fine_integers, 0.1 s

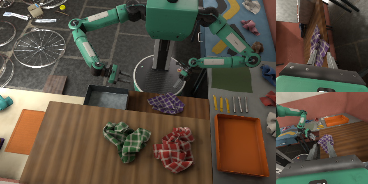R 540 -214 253, 1 94 -34, 100 -1 -1, 34. L 438 103 48, 73 -50 -47, -39 27 -88, 35. Base. Camera 1162 -67 1277, -46 -7 -88, -13 99 -1
54044,-21442,25285,-14738,-14444,-10245,3400,43782,10307,4803,-10890,20766,-12422,3485,0,0,0

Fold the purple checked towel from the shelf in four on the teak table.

54031,-21431,25288,-14735,-14440,-10244,3400,43312,8813,2812,-11467,19613,-12450,3485,-16,3,1
